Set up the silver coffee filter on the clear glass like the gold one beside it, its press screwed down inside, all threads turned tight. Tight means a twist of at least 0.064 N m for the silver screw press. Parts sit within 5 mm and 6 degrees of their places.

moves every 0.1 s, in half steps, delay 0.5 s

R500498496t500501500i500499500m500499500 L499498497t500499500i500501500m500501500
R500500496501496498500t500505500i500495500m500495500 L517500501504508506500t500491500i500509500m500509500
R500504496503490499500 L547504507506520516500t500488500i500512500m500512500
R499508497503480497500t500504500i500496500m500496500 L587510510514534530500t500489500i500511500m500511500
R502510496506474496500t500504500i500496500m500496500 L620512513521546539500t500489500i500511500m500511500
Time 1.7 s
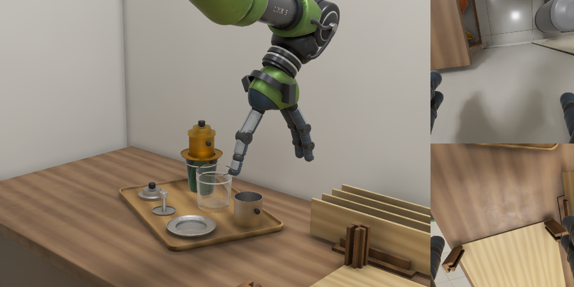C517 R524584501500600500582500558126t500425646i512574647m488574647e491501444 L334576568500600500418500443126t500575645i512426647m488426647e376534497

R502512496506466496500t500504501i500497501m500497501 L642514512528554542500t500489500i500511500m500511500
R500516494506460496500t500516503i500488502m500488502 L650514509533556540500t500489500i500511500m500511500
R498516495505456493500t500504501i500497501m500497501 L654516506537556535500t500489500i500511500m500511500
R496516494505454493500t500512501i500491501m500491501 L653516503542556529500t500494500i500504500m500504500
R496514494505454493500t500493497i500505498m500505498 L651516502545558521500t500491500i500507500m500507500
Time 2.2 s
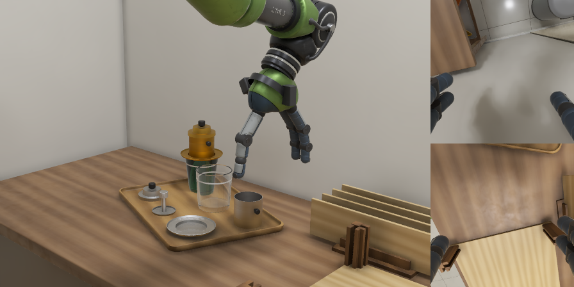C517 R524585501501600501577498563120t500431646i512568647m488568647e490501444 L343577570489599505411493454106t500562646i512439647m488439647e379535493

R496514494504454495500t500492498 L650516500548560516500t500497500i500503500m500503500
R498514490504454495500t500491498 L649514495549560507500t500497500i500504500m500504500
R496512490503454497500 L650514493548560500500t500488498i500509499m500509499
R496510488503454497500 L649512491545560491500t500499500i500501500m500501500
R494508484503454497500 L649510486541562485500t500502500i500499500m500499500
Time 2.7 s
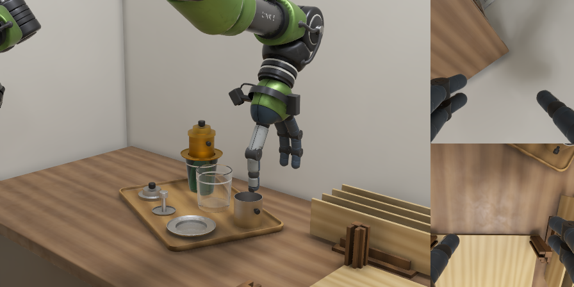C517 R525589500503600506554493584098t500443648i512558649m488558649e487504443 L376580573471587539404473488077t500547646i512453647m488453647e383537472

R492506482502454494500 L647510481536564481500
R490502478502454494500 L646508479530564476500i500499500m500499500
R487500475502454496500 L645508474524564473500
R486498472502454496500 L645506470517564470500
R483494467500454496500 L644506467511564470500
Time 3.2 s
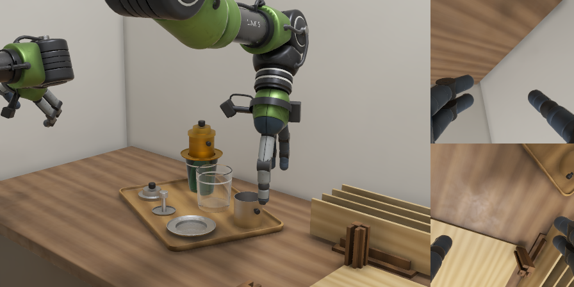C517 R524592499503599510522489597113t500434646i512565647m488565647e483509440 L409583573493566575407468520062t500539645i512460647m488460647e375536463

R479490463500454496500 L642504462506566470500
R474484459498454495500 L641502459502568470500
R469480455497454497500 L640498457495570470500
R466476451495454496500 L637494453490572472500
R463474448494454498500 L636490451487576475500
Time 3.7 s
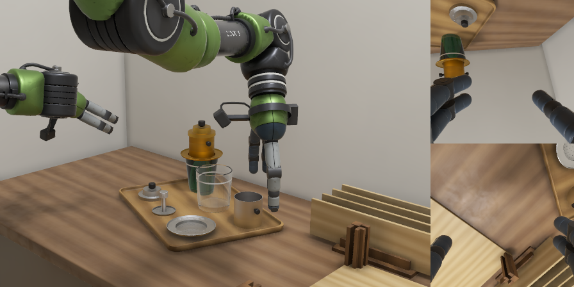C517 R522592494502599513487488598113t500434646i512565647m488565647e476518432 L442584568541547578420476555067t500543646i512458647m488458647e369535462

R464472450493458497500 L629486450485580479500
R465474453492462499500 L621480449484582482500
R469476459492466499500 L610476450483582484500
R472478464492470499500 L598472448481582488500
R476480470492474499500 L582472450480578490500
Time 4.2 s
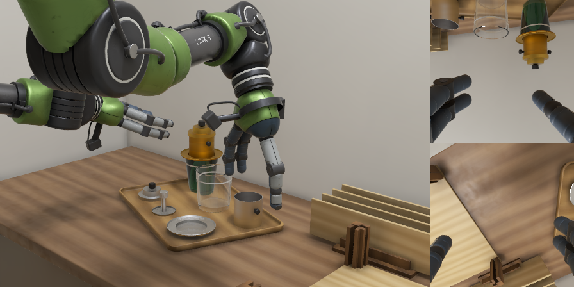C517 R516589485500599511453490588113t500434646i512565647m488565647e467527420 L474584558582534546454492589067t500543646i512458647m488458647e372536465

R479484474492478499500 L568474452482570492500
R483488478492482499500 L552476459483558493500
R488490482494486500500 L540480467486544496500
R490492487496490500500 L525484478490528498500
hold
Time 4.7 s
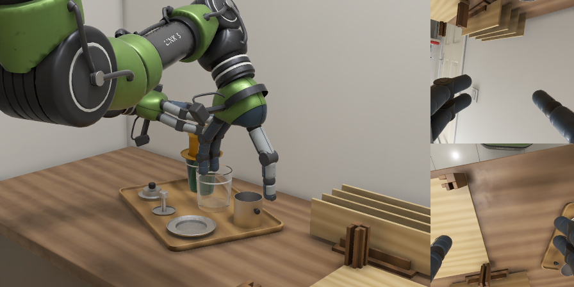C517 R509583476499600505431496572113t500434646i512565647m488565647e460533409 L499579545596525486513506599067t500543646i512458647m488458647e385537475

L502494494498506499500
R499498497
hold
hold
hold
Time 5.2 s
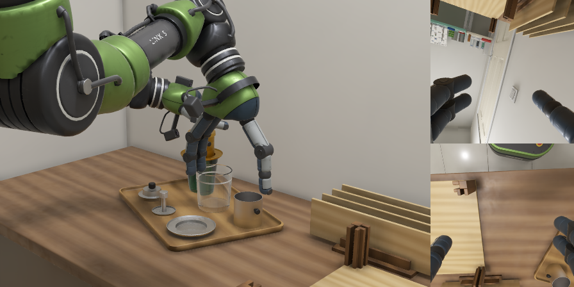C517 R506581472499600500423499563113t500434646i512565647m488565647e457534405 L509575536585518451547515587067t500543646i512458647m488458647e397535488

hold
R499498497
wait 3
R499498497 B503503503
B510510512
B519521525
B528532537
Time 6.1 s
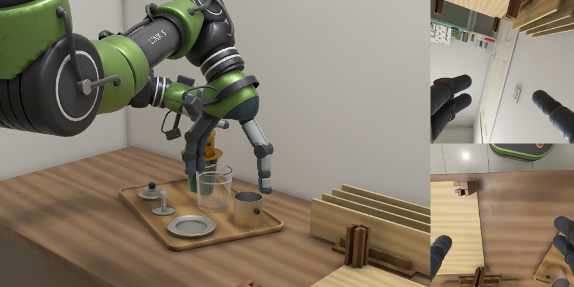C517 R506581472499600500422499563113t500434646i512565647m488565647e457534405 L509575536584517449548516586067t500543646i512458647m488458647e398535489

R497502512 B535540545
L496504514 B539544549
B538544550
B535540545
B528532537
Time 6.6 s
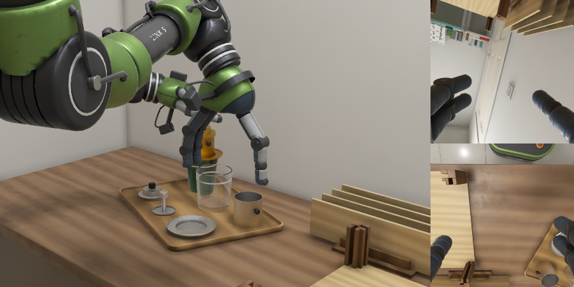C517 R504580483499600501419499559113t500434646i512565647m488565647e458534413 L504574547587518454544515589067t500543646i512458647m488458647e396535495

B519522526
B509510513
hold
hold
hold
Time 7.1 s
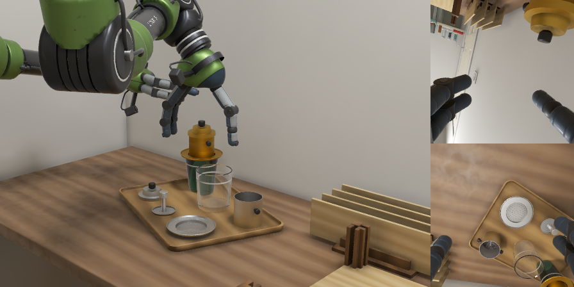C517 R493581533499600499410500545113t500434646i512565647m488565647e460534452 L482576596594517469528516595067t500543646i512458647m488458647e384535522

hold
hold
hold
hold
hold
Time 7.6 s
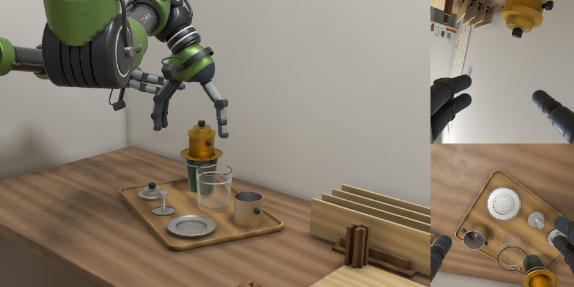C517 R490581539499600500409499541113t500434646i512565647m488565647e459534462 L477574601595517472525515596067t500543646i512458647m488458647e380535528

hold
hold
hold
hold
R498510499
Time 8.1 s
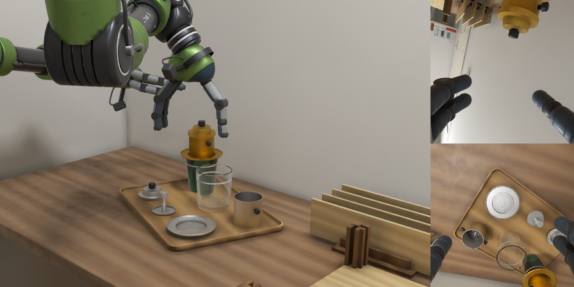C517 R489581540499600500409500541113t500434646i512565647m488565647e459534462 L476575603595517472525516596067t500543646i512458647m488458647e380535529

R498528499
R500560500
R499590502
R499612502501502498500
R499618502
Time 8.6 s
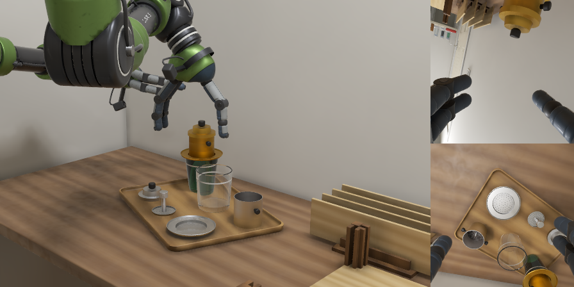C517 R490581540499600500409499541113t500434646i512565647m488565647e459534462 L477575603595517472525516596067t500543646i512458647m488458647e380535529

R500612500
R500604500
R500596500
R499588497
R499572497
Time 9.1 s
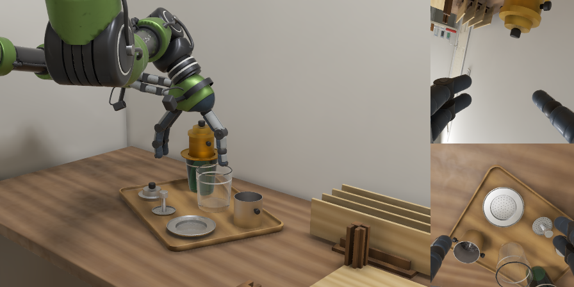C517 R490598541500600500409500542113t500434646i512565647m488565647e459534463 L477575602595517472525516596067t500543646i512458647m488458647e380535529

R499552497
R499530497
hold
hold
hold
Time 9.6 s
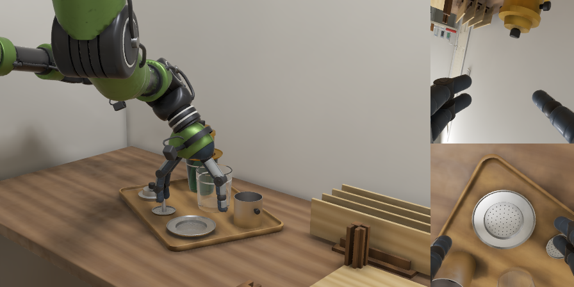C517 R490620541500600500409500542113t500434646i512565647m488565647e460532469 L477575603595517472525516596067t500543646i512458647m488458647e380535529

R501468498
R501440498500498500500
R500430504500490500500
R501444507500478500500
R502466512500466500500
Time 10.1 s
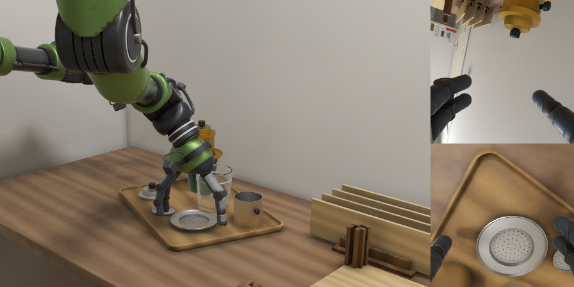C517 R490625541500600500409500542113t500434646i512565647m488565647e460531472 L477575603595517472525516596067t500543646i512458647m488458647e380535529

R501484513500458500500
R501494513500454500500
R501500513500452500500
R502502512500452500500
R501504513502452501500
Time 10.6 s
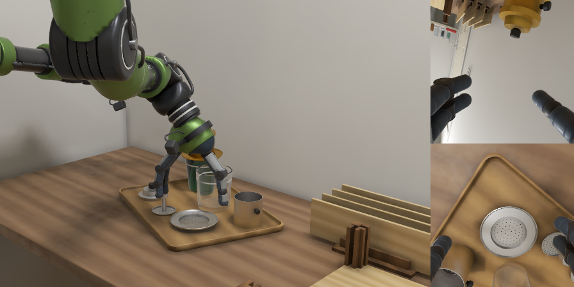C517 R490615542500600500406500535113t500434646i512565647m488565647e460533467 L477575602595517472525516596067t500543646i512458647m488458647e380535529

R502506512502454501500
R502510512502454501500
R502526510501462498500
R501542509501474498500
R500552506500486500500
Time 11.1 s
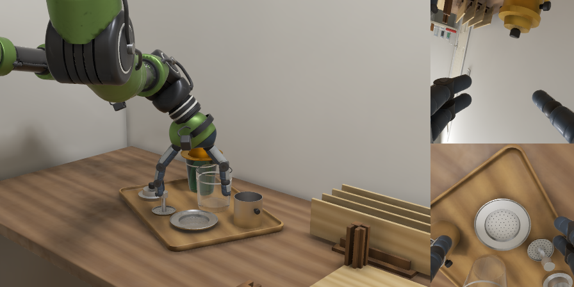C517 R490614545500600499400500501113t500434646i512565647m488565647e459534464 L477575603595517472525516596067t500543646i512458647m488458647e380535529

R499550502502494501500
R500534500
hold
hold
hold
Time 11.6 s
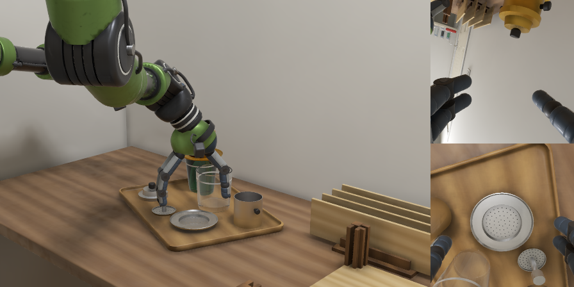C517 R491619548500600499404500473113t500434646i512565647m488565647e459534463 L477575602595517472525516596067t500543646i512458647m488458647e380535529

R501512498
R501524498
R501530498
R500526500
R500516500
hold
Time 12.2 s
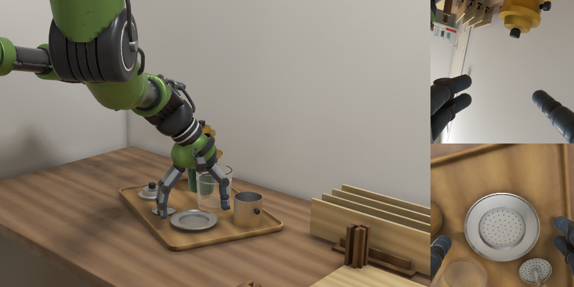C517 R491625549500600500404500471113t500434646i512565647m488565647e460533466 L477575602595517472525516596067t500543646i512458647m488458647e380535529

hold
hold
Rt500504500i500496500m500496500
Rt500512500i500488500m500488500
Rt500512500i500488500m500488500
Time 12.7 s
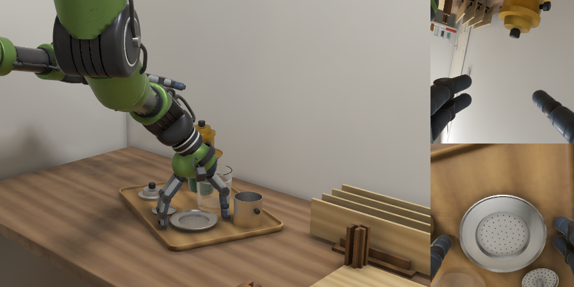C517 R491631549500600500404500471113t500434646i512565647m488565647e460532470 L477575603595517472525516596067t500543646i512458647m488458647e380535529

Rt500501500i500499500m500499500
Rt500503500i500498500m500497500
R501496498i500497500
R501478498t500504500
R499454497t500504500m500497500
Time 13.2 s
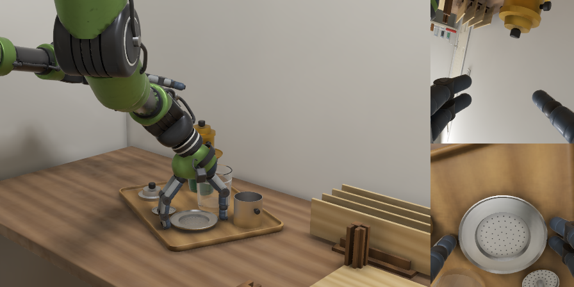C517 R491631549500600500404500471098t500442646i512557647m488557647e460532470 L477575602595517472525516596067t500543646i512458647m488458647e380535529

R499426497i500497500m500496500
R499408497500498500500
R501398503
R503398508
R513408531
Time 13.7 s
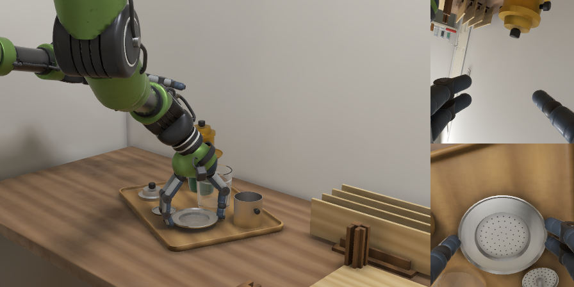C517 R491629549500600500404500471092t500445646i512554647m488554647e460532469 L477575603595517472525516596067t500543646i512458647m488458647e380535529

R524422556
R536448580
R541472589
R537496583
R529512566
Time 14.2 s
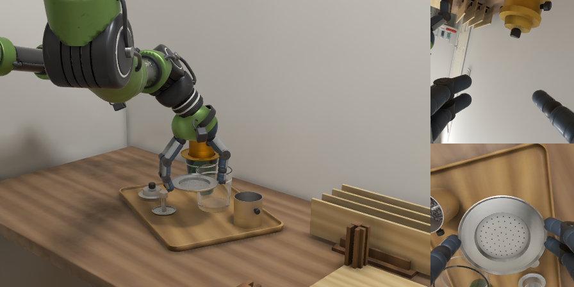C517 R491609550500600501405500470091t500445645i512553646m488554646e459534461 L477575602595517472525516596067t500543646i512458647m488458647e380535529

R518528540
R509534519
R505526504
hold
R501502498
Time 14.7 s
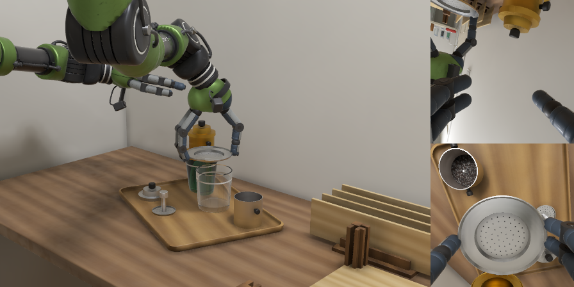C517 R499601567500600500405500470091t500445645i512553646m488554646e463529477 L477575603595517472525516596067t500543646i512458647m488458647e380535529

hold
hold
R500506496
R500514496
R500520496
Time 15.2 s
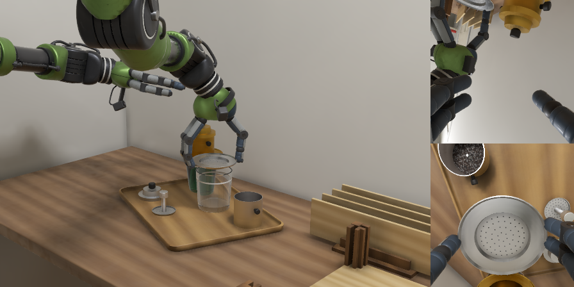C517 R501607571500600500405500470091t500445645i512553646m488554646e465524485 L477575602595517472525516596067t500543646i512458647m488458647e380535529

R501516498
R499514497
R499510497
hold
hold
hold
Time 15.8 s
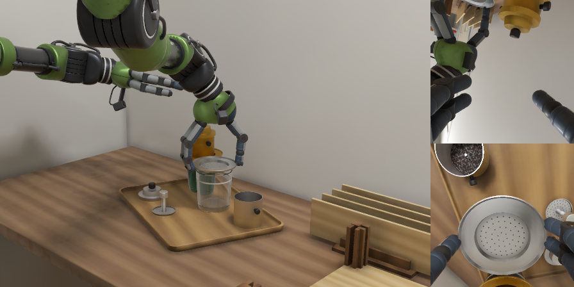C517 R501609571500600500405500470091t500445645i512553646m488554646e465524486 L477575603595517472525516596067t500543646i512458647m488458647e380535529

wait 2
R502500496t500502500i500499500m500499500
Rt500501500i500500501m500500501
Rt500498500i500502500m500501500
Rt500497500i500503500m500502500
R499498497t500496500i500504500m500504500
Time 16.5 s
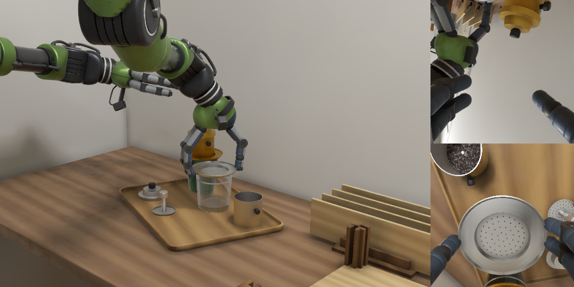C517 R500611571500600500405500470091t500445645i512553646m488554646e466523487 L477575603595517472525516596067t500543646i512458647m488458647e380535529

Rt500494500i500507500m500507500
hold
Rm500503500
hold
hold
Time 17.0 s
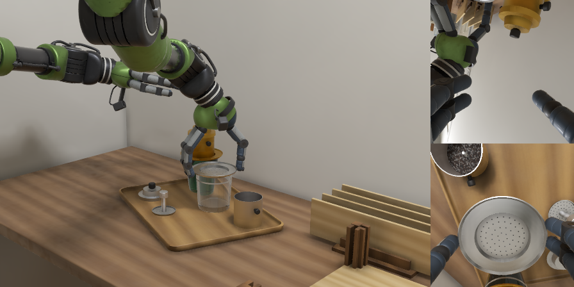C517 R501611571500600500405500470096t500442645i512555647m488556647e466523487 L477575603595517472525516596067t500543646i512458647m488458647e380535529

R502486496
R502464494
R516456478500496500500
R535464452500488500500
R557484426500480500500
R570502410500476500500
R569518412500476500500
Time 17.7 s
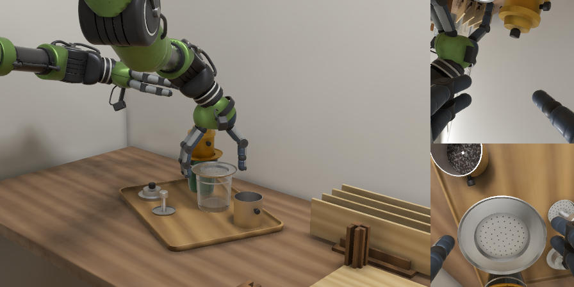C517 R501611571500600500405500470107t500437645i512561647m488562647e466524487 L477575603595517472525516596067t500543646i512458647m488458647e380535529

R560534423500480500500
R542542446501486498500
R524546469
R509538484
hold
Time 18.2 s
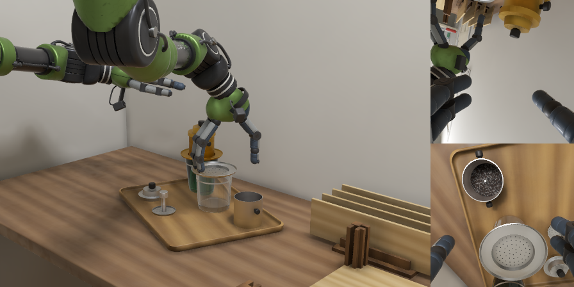C517 R509605561500600500408500461107t500437645i512561647m488562647e466530473 L476575603595517472525516596067t500543646i512458647m488458647e380535529

hold
R499500497500500500500
hold
hold
R501510503500498500500t500509500i500492500m500492500
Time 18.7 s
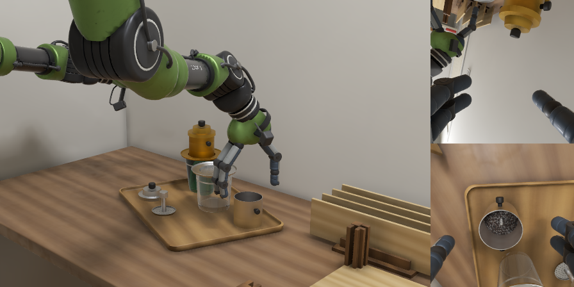C517 R518614550500600500412500452107t500437645i512561647m488562647e467532466 L477575602595517472525516596067t500543646i512458647m488458647e380535529

R502524505t500512500i500488500m500488500
R503534503t500512500i500488500m500488500
R502534501t500512500i500488500m500488500
R500530500t500512500i500488500m500488500
R499524497t500512500i500488500m500488500
R499514497t500512500i500488500m500488500
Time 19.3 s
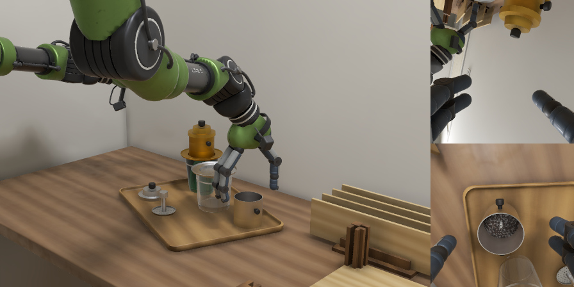C517 R518616550500600500412500452098t500442645i512557647m488557647e468532467 L477575602595517472525516596067t500543646i512458647m488458647e380535529

R499506497t500512500i500488500m500488500
Rt500512500i500488500m500488500
Rt500501500i500499500m500499500
Rt500504499i500497499m500497499
R499498497t500508497i500495498m500494498
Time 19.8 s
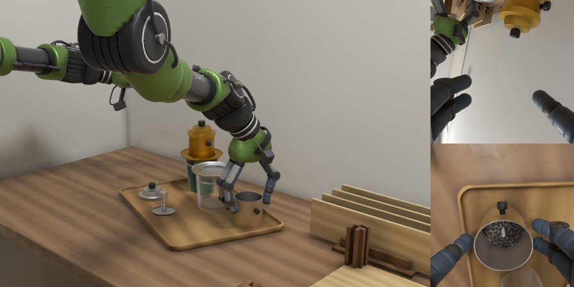C517 R518623550500600500413500451060t500461645i512539647m488539647e469530471 L477575603595517472525516596067t500543646i512458647m488458647e380535529

R499478497t500510498i500494499
R498454499t500510498i500493499m500492499
R500426500
R498408499i500492499
R493400506
R482402518499498502500
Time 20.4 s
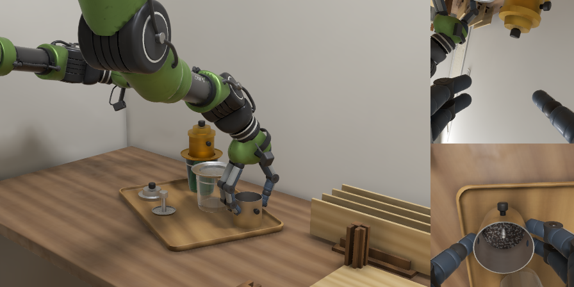C517 R518623550500600500413500451051t500466645i512534647m488535647e470530471 L477575603595517472525516596067t500543646i512458647m488458647e380535529

R466414540499492502500
R449428559499484502500
R436450575500480500500
R430470579500480500500
R438492571500482500500
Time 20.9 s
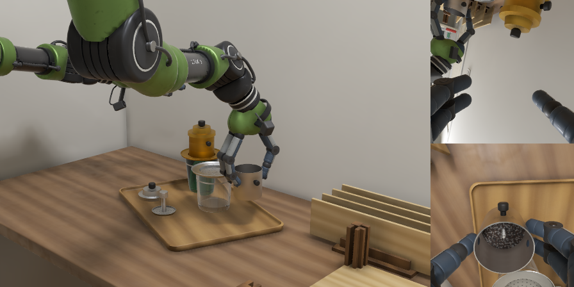C517 R518606551501600500413501451051t500466645i512534647m488535647e467532465 L477575602595517472525516596067t500543646i512458647m488458647e380535529

R449508555500486500500
R469524533
R483532515
R494526504
R498512499
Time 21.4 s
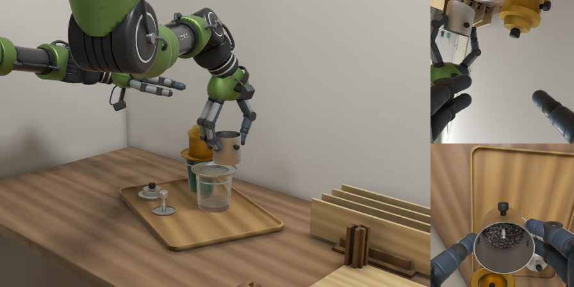C517 R506594565500600500419500442051t500466645i512534647m488535647e466531471 L477575603595517472525516596067t500543646i512458647m488458647e380535529

hold
hold
R503504497
R505510498
R505514498
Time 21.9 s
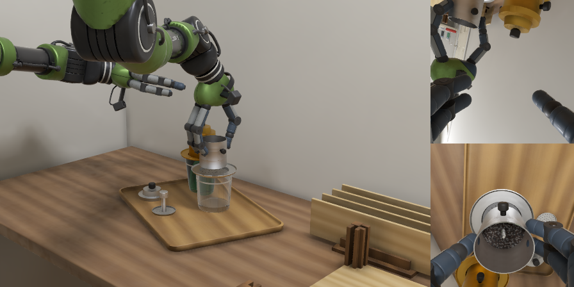C517 R500600571500600499422500438051t500466645i512534647m488535647e465528478 L477575603595517472525516596067t500543646i512458647m488458647e380535529

R503514497
R502510496
R499508497
hold
R499502497
hold
